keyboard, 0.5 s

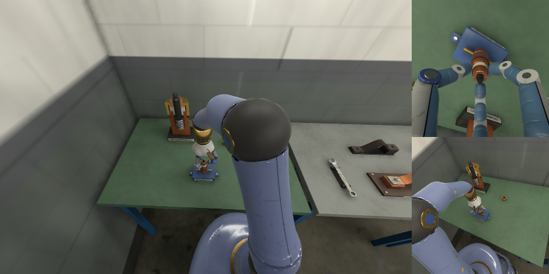R -10 608 413, 1 100 0, -100 1 4, 31, tips 0 -23 146, 20 12 147, -21 12 146. Base. Camera 724, 0 73 68, 100 0 0

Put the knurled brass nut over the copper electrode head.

> d27 r40 w43 z23 thumb 0 -11 0 index 9 5 0 middle -10 6 0
